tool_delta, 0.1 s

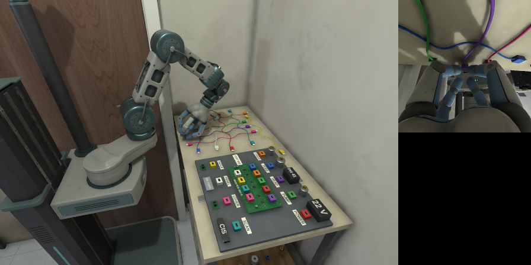R -91 525 780, -61 76 -23, -25 -46 -85, 22, tips 0 -22 157, 22 0 156, 0 19 156, -19 0 156. Base. Camera 562, -3 56 83, 100 5 0

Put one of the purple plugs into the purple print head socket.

R496504493500500500498t500501499i498500499m500500500r500500500 B500500500
